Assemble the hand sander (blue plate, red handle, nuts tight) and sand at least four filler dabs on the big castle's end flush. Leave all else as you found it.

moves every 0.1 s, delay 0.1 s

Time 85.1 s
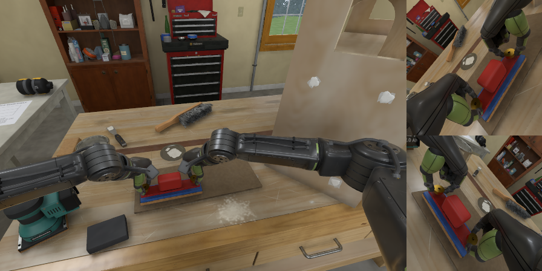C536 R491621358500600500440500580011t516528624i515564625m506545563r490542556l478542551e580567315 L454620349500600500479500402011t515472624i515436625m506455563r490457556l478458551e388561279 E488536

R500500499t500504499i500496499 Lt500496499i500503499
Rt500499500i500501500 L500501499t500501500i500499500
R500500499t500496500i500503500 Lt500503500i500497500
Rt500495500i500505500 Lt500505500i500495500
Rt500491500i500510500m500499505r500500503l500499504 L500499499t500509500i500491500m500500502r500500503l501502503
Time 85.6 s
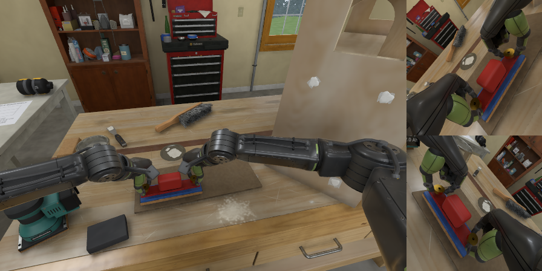C536 R491621358500600500440500580014t515526624i515566625m506545563r490542556l478542551e580568315 L454621350500600500479500402014t515474624i515434625m506455563r490457556l478458551e388562279 E488536

Rt500495500i500507500m500498507r500499504l500499503 Lt500506500i500493500m500500506r500501504l500501503
R500498498500500500500m500498508r500498507l501498506 Li500496500m500500507r500502507l500501504
Rm500500506r500500504l500499503 Lm500500506r500501504l500501502
Rm500501504r500500504l500500503 Lm500501505r500499504l501502504
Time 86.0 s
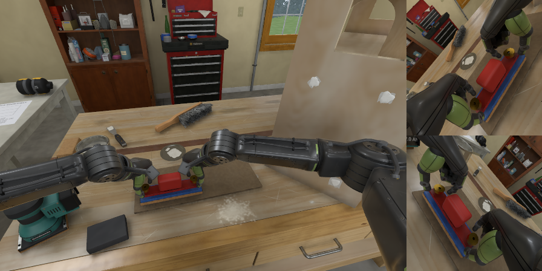C536 R491621358500600500440500580024t515519624i515574625m506543569r490541560l478540555e580568315 L454621349500600500479500402025t515481624i515426625m506456568r490459560l478459554e388562279 E488536

Rt500495500i500506500m500501503r500500502l500500502 L500498499500501499500m500501504r500500502
Rt500483500i500517500 L501491499502507498500r500500502l501501504
Ri500516500r500500502 L502483499504515498500l500500502
Rt500488500r500500502l501500501 L505475498505525496500r500501501
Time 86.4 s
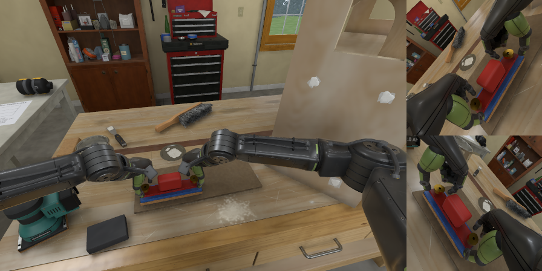C536 R491621358500600500440500580034t515514624i515581626m506544574r490541564l478540558e580568315 L454620349501600501475501403025t515481624i515426625m506457574r490459564l479461558e387561278 E488536

Rr500499501 L508472497506533495500r500501501e491490491
Ri500501500r500499501 L515479498508535494500e497497497
R501499499 L521489499508535494500
L520499499507529495500
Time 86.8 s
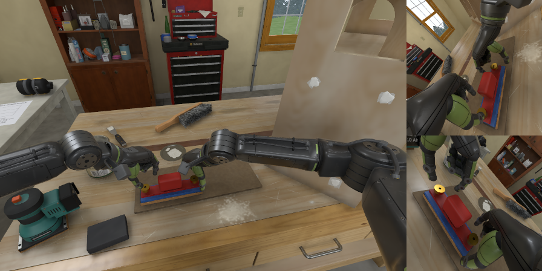C536 R491621358500600500439500580051t515502624i515591625m506544574r490540566l479540559e580568315 L458610349509599508436512424025t515481624i515426625m506457574r490460566l478461559e384558275 E488536

R501498499 L515504499505521496500
L508509498503512498500
R500498498 L503511498
R500498498 L501510498500501500500
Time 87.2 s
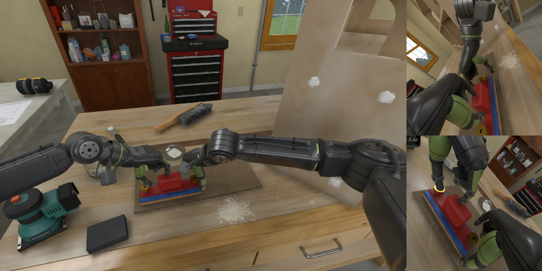C536 R491621357500600500439500580051t515502624i515592625m506544574r490540566l479540559e580567315 L465611349518598511417521449025t515481624i515426625m506457574r490460566l478461559e386565276 E488536

L500512497
R501499500 L500512498
hold
hold
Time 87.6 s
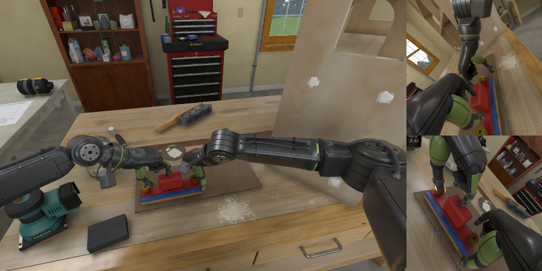C536 R492620358500600500439500580051t515502624i515592625m506544574r490540566l479540559e580567316 L465612350520597512417524450025t515481624i514425625m506457574r490460566l478461559e387567277 E488536

hold
Li501500501
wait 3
Li500499501
R502499500
hold
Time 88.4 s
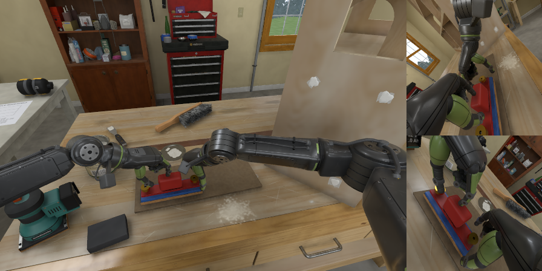C536 R492620358500600500439500580051t515502624i515592625m506544574r490540566l479540559e580567316 L465612350521597513417524450025t515481624i515426625m506457574r490460566l478461559e386567277 E488536

hold
hold
R503501491
R506501482
R512501485
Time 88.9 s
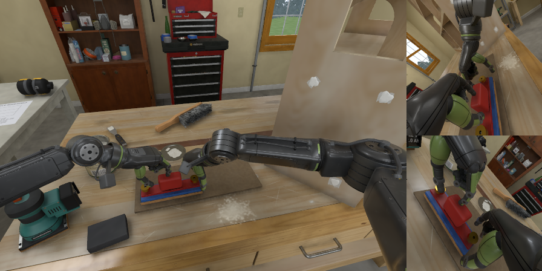C536 R492620356500600500440500580051t515502624i515592625m506544574r490540566l479540559e581568316 L465612350521597512417524450025t515481624i515426625m506457574r490460566l478461559e387567277 E488536

R516500493
R517500498 Li500499501
R517500501
R517500499i499493501e512495494 Li500499501
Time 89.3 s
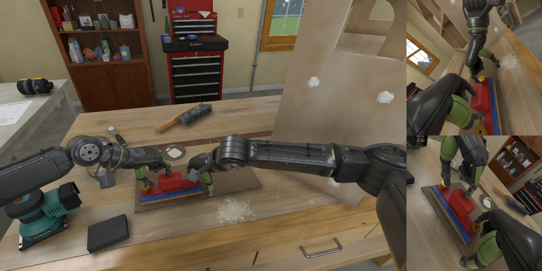C536 R497621352500600501439499579054t515502624i516598625m506544574r490540566l479540559e587568313 L465612350521597512417524450025t515481624i515426625m506457574r490460566l478461559e387567277 E488536

R515500495i499490501
R510500490i500488502
R503500487i501488502
R496500487i502491501
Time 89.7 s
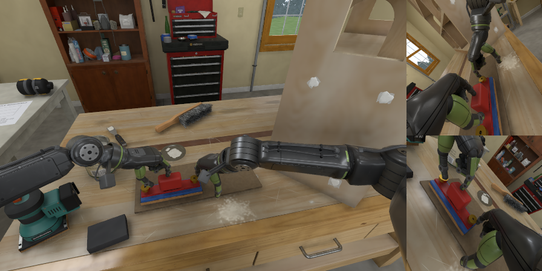C536 R503621351500600501440499580053t515502624i513595625m506544574r490540566l479540559e592567310 L465612350521597512417524450025t515481624i515427626m506457574r490460566l478461559e386567277 E488536

R491500489 Li500497501
R486501491499499500500i503498500
R483501495i503501500
R484500500i502504500 Li500497500
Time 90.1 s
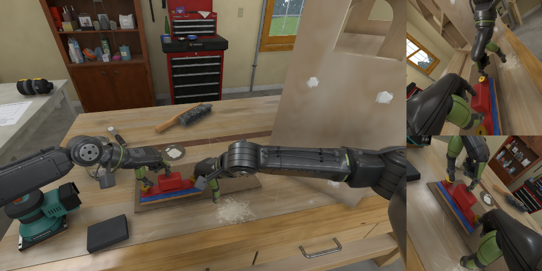C536 R500621347500600500440500580047t515502624i514584625m506544574r490540566l479540559e590568311 L465612350520597513417524450025t515481624i515426626m506457574r490460566l478461559e386567277 E488536

R488499505i501505500
R493499509i500506500
R498500510i499504500
R504499511
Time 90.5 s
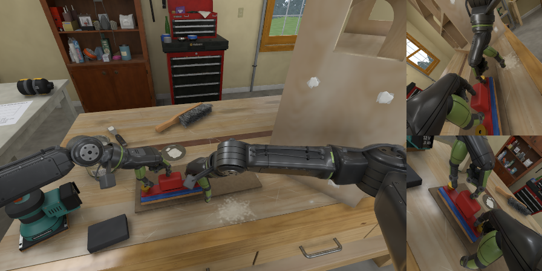C536 R495621349500600500439500580050t515502624i517589626m506544574r490540566l479540559e586568314 L465612350521597512417524450025t515481624i515425625m506457574r490460566l478461559e387567277 E488536

R510499510i498502500
R515500508
R518500505i497499500
R519500500i496495500 Li500500501
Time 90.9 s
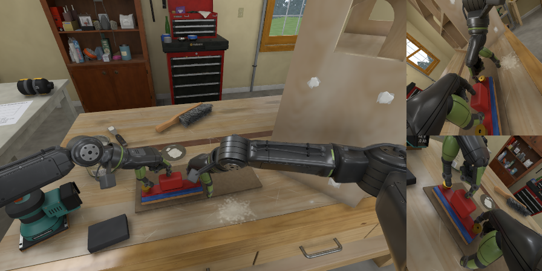C536 R497621352500600500439500579054t515502624i517597625m506544574r490540566l479540559e587568313 L465612350521597512417524450026t515481624i515424625m506457574r490460566l478461559e387567277 E488536

R516500494i497491501
R510500490i499489501e510496495 Li500500501
R503500487i501489501
R496500487i502491501
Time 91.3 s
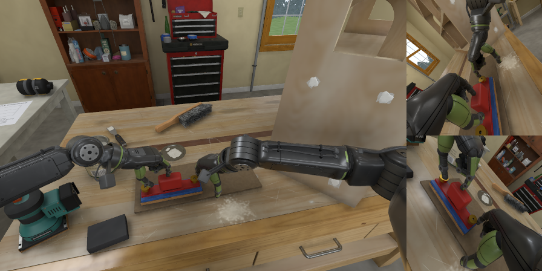C536 R503621351500600500440500580053t515502624i512595625m506544574r490540566l479540559e592567310 L465612350521597512417524450025t515481624i515426625m506457574r490460566l478461559e386567277 E488536

R491500488i502496501
R486501490i503499501 Li500498501
R483501493i503503500
R484500500i502505500
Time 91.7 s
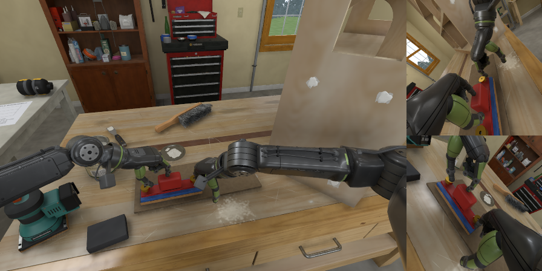C536 R500621347500600500440500580047t515502624i514584626m506544574r490540566l479540559e590568311 L465612350520597513417524450025t515481624i515426625m506457574r490460566l478461559e386567277 E488536

R487500505i502507500
R493500508i501506500
R499499510i500505499
R505499510i499502499
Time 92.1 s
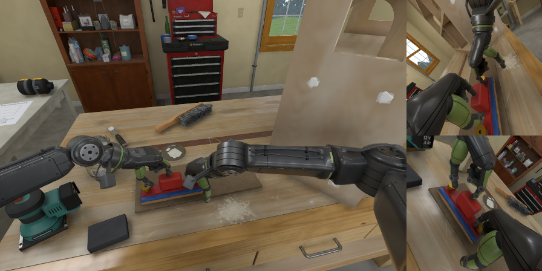C536 R495621349500600500439500580050t515502624i516590626m506544574r490540566l479540559e585568314 L465612350521597512417524450025t515481624i515425626m506457574r490460566l478461559e387567277 E488536

R510499510
R515500508i498500500 Li500499500
R518500505
R518500500i497494501
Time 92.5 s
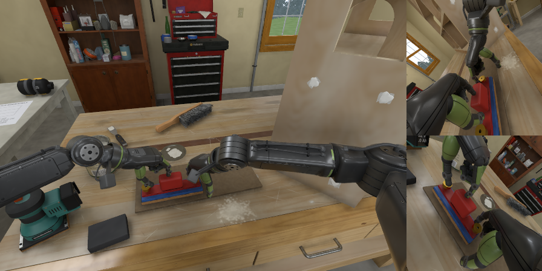C536 R497621352500600500439500579054t515502624i517597625m506544574r490540566l479540559e587568313 L465612350521597512417524450026t515481624i515424626m506457574r490460566l478461559e387567277 E488536

R516500495i497490501 Li500501500
R510500489i498488502
R504500486i500488502
R497500486i502490502
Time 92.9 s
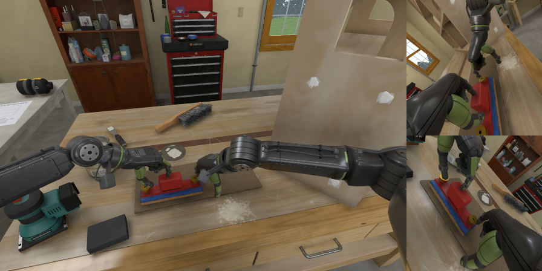C536 R503621351500600500440500580053t515502624i512595624m506544574r490540566l479540559e592568310 L465612350521597512417524450025t515481624i515426625m506457574r490460566l478461559e386567277 E488536

R491500488i503494501e496499503
R486500491e491498506
R483500494i503502500
R485500500i502504500 Li501500501
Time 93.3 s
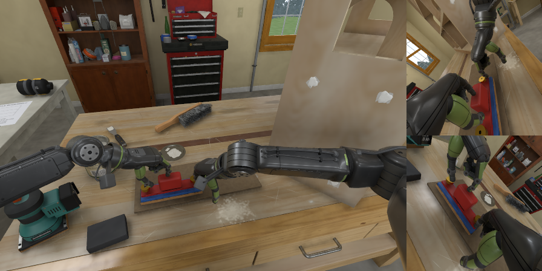C536 R500621347500600500440500580047t515502624i514584626m506544574r490540566l479540559e590567311 L465612350520597512417524450025t515481624i515426625m506457574r490460566l478461559e386567277 E488536

R488500505i501507499
R493500508i500506499
R499499510i499506499
R505499510i499503500
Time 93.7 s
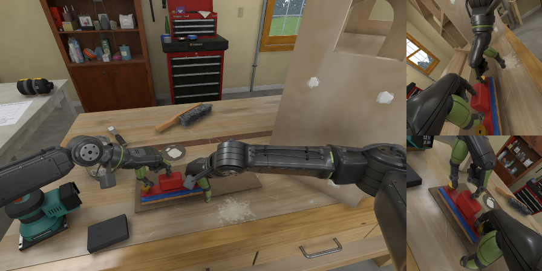C536 R495622349500600500439500580050t515502624i516589626m506544574r490540566l479540559e585568314 L465612350521597512417524450025t515481624i515425625m506457574r490460566l478461559e387567277 E488536

R508499511 Li500501501
R507499515i498501500
R503500518
R493500516i498498500 Li500502500
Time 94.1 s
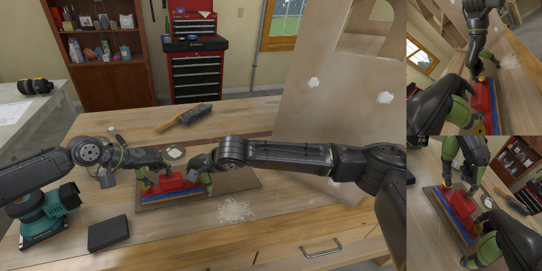C536 R496621353500600500439500579052t515502624i516594625m506544574r490540566l479540559e586568314 L465612350521597513417524450026t515481624i515425626m506457574r490460566l478461559e387567277 E488536

R485499511
R489499505i500499500
hold
hold
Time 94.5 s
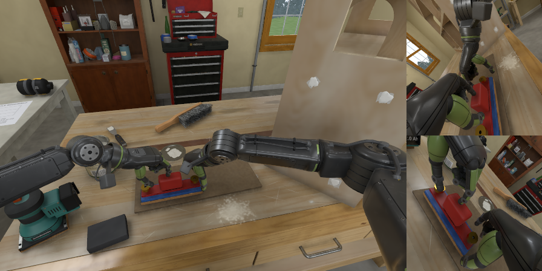C536 R492621358500600499439500579051t515502624i514592625m506544574r490540566l479540559e581568316 L465612350521597512417524450025t515481624i515426625m506457574r490460566l478461559e387567277 E488536

hold
hold
R502500490
R506499481
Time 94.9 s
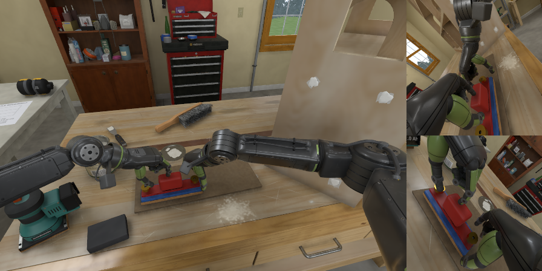C536 R492621358500600500439500580051t515502624i515592625m506544574r490540566l479540559e580568316 L465612350521597512417524450025t515481624i515426625m506457574r490460566l478461559e386567277 E488536

R511499484
R516500492e514496494
R517500498
R517500501
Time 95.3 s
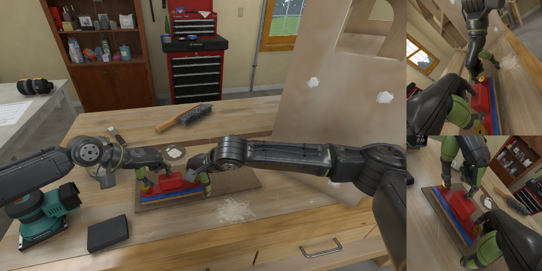C536 R496621353500600500439500579052t515502624i515595625m506544574r490540566l479540559e586568314 L465612350521597513417524450025t515481624i515425625m506457574r490460566l478461559e386567277 E488536

R517500499i499493501 Li501502501
R515500494i500490501
R509499490i501488502
R503499488i502488502
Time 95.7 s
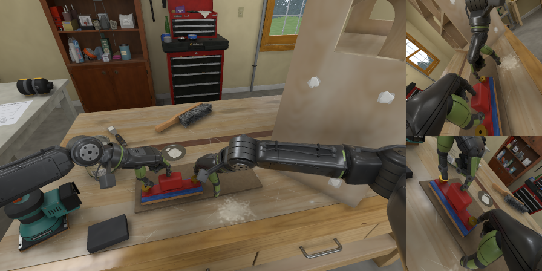C536 R502621352500600500440500580054t515502624i514598624m506544574r490540566l479540559e591567310 L465612350521597512417524450025t515481624i515426626m506457574r490460566l478461559e386567277 E488536

R496500487i502491501 Li500501500
R490500488
R485500491
R483500495i502502500
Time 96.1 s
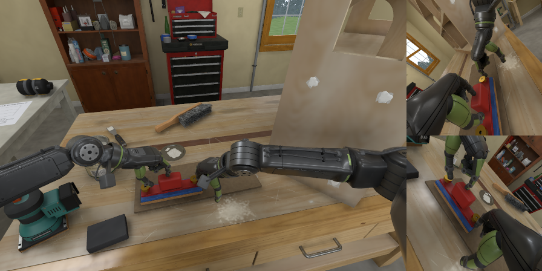C536 R502621348500600500440500580048t515502624i514585626m506544574r490540566l479540559e591568310 L465612350521597513417524450025t515481624i515426626m506457574r490460566l478461559e386567277 E488536

R485500501i501505500 Li500501500
R488499505i500507500 Li500501500
R493499508i499506500
R499499511
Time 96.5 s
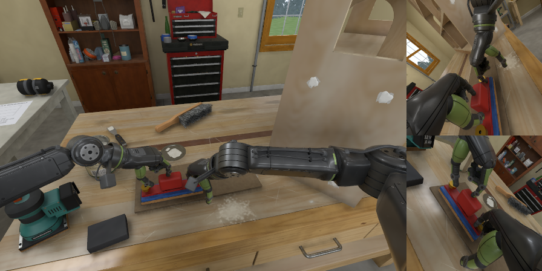C536 R495622347500600500439500580049t515502624i516588626m506544574r490540566l479540559e586569313 L465612350521597512417524450025t515481624i515425625m506457574r490460566l478461559e386567277 E488536

R504500511i499503499 Li501501500
R510500510
R515499508
R518499505i497499500e513495494
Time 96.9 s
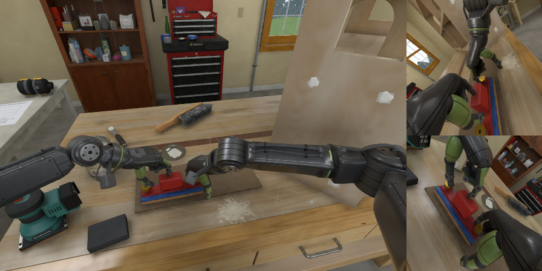C536 R496622352500600500439500579052t515502624i517594625m506544574r490540566l479540559e586568313 L465612350521597512417524450026t515481624i515424625m506457574r490460566l478461559e387567277 E488536

R518500500i497495501 Li500503501
R515500495i497491502 Li500503501
R510500490i499489502 Li500503501
R504500487i501489502
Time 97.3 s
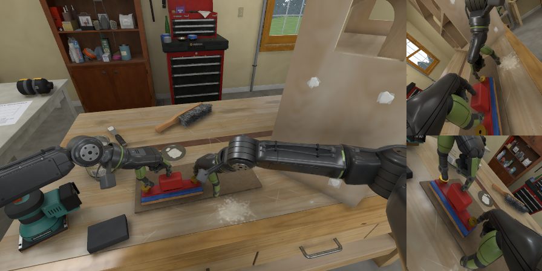C536 R502622352500600500439500580055t515502624i513599624m506544574r490540566l479540559e591567310 L465612350521597512417524450025t515481624i515426625m506457574r490460566l478461559e386567277 E488536

R497501487i502490501
R491500487i503494501
R485500490
R482501493i504502500
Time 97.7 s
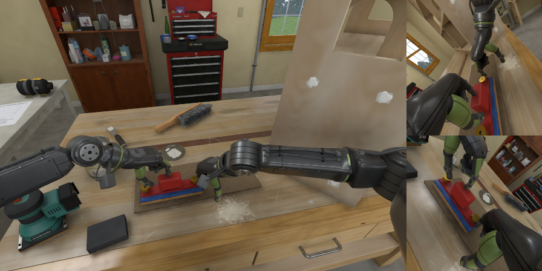C536 R502621348500600500440500580048t515502624i512586626m506544574r490540566l479540559e591568310 L465612350520597513417524450025t515481624i515427625m506457574r490460566l478461559e386567277 E488536

R484500500i503505500 Li500501501
R488500505i502507499
R493499508i500506499
R498499510i499504499 Li501501500
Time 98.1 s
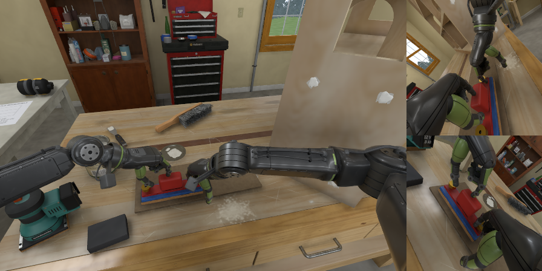C536 R496622348500600500440500580049t515502624i517588626m506544574r490540566l479540559e586569313 L465612350521597513417524450025t515481624i515426626m506457574r490460566l478461559e387567277 E488536

R504500510i498502500
R510500509 Li501501499
R515500508
R518500505i497498500e513496494
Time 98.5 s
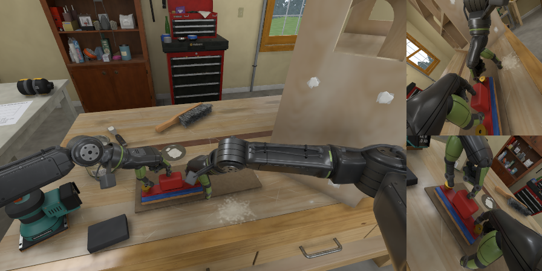C536 R496622352500600500439500579052t515502624i517594625m506544574r490540566l479540559e586569313 L465612350521597513417524450026t515481624i515425626m506457574r490460566l478461559e387567277 E488536

R519500502i497494501e512496494 Li500503500
R517500498i498491501e511497494 Li500503500
R512500492i500490501 Li500503501
R506500487i501493501
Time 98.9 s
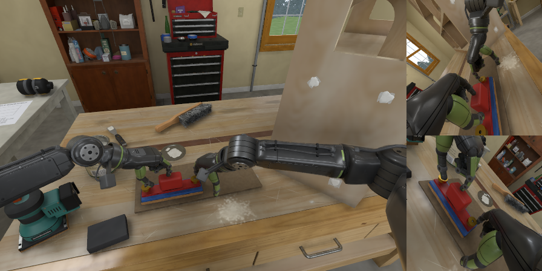C536 R502622353500600500439500580052t515502624i513594625m506544574r490540566l479540559e591567310 L465612350521597512417524450025t515481624i515425625m506457574r490460566l478461559e386567277 E488536

R497500486
R489500487i501501500
R484500488i501504500
R482500488i502507499
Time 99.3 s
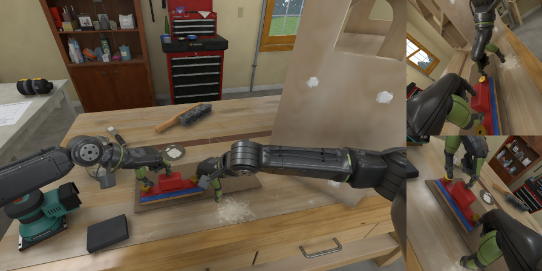C536 R502622348500600500440500580048t515502624i513585626m506544574r490540566l479540559e591568310 L465612350520597513417524450025t515481624i515426625m506457574r490460566l478461559e386567277 E488536

R483499496i502508499
R487499505
R491499509i500501500
R496499511i500499500
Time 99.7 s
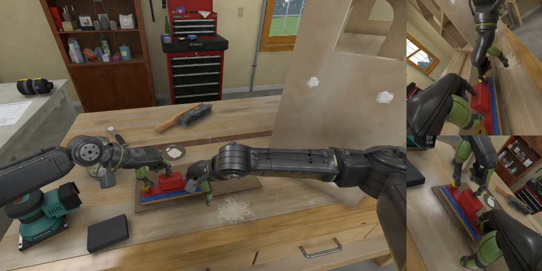C536 R495622346500600500440500580052t515502624i516593625m506544574r490540566l479540559e586569313 L465612350521597512417524450025t515481624i515426625m506457574r490460566l478461559e387567277 E488536

R505499512i499498500
R513500513
R517500513
R519500512i498497501e511495495
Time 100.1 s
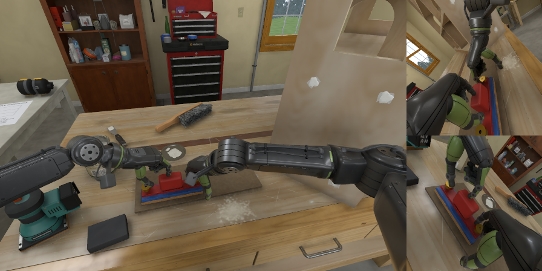C536 R496622351500600500439500579052t515502624i517594625m506544574r490540566l479540559e586569313 L465612350521597512417524450025t515481624i515425626m506457574r490460566l478461559e387567277 E488536

R518500505i497493501e513495494
R515500496i498492501e511498494 Li500504500
R511500489i499494501e510499494
R505500486
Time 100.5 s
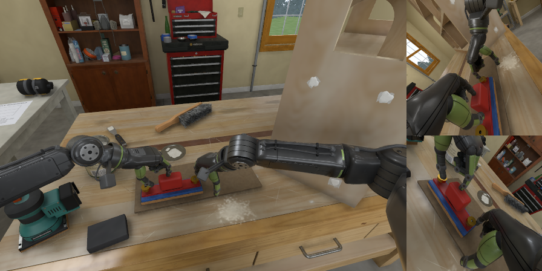C536 R503622353500600500439500580051t515502624i514592625m506544574r490540566l479540559e591567311 L465612350521597512417524450025t515481624i515426625m506457574r490460566l478461559e386567277 E488536

R497500486i501501500
R489500487i501503500
R484499488
R481499489i502505499 Li501502500
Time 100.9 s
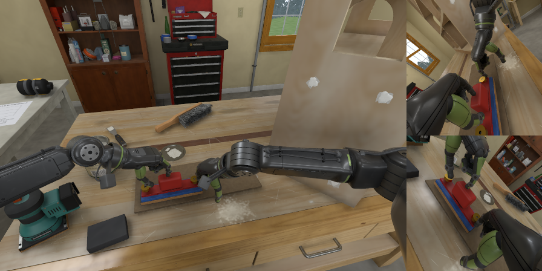C536 R502622348500600500440500580049t515502624i513587626m506544574r490540566l479540559e591568310 L465612350521597513417524450025t515481624i515426625m506457574r490460566l478461559e386567277 E488536

R482499497i502507499
R486499505i501505499
R492499509i500501500
R497499511i500499500
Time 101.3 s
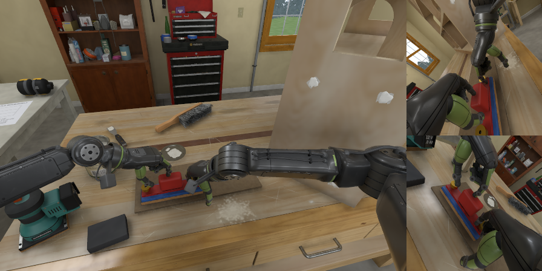C536 R495622346500600500440500580052t515502624i515593625m506544574r490540566l479540559e586569313 L465612350521597512417524450025t515481624i515425625m506457574r490460566l478461559e387567277 E488536

R504499512
R511499513
R509500516i499499500
R503500520 Li500503501
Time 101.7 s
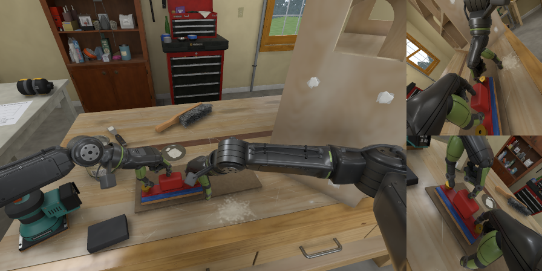C536 R496622351500600500439500579052t515502624i517594625m506544574r490540566l479540559e586569313 L465612350521597512417524450025t515481624i515425625m506457574r490460566l478461559e387567277 E488536

R492500517i498496501
R484499511e483498508
R488500505i500499500
Ri500501500 Li501502500
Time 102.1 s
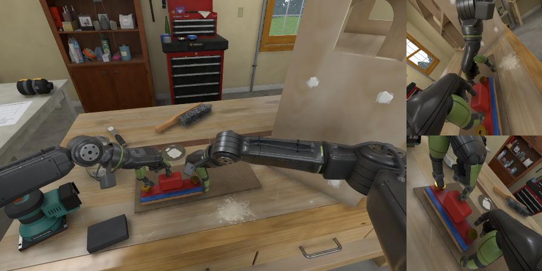C536 R493622358500600500439500579051t515502624i515591626m506544574r490540566l479540559e581568315 L465612350521597513417524450025t515481624i515426626m506457574r490460566l478461559e386567277 E488536

Ri500501500
hold
hold
Rt500499500i501502500m499500504
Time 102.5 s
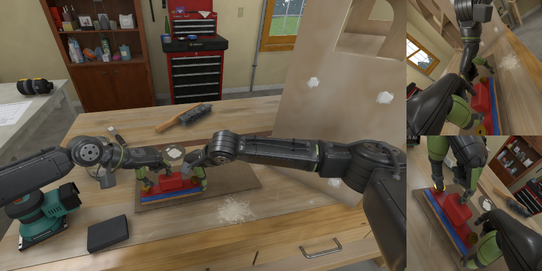C536 R492622359500600500439500580051t515502624i515592626m506544574r490540566l479540559e580568316 L465612350521597513417524450025t515481624i515426626m506457574r490460566l478461559e386567277 E488536

Rt500494500i504507500m499502521
R500499500t500490500i506511499m498523542
Rt500488499i506508500m500555545
Ri505507498m501553528
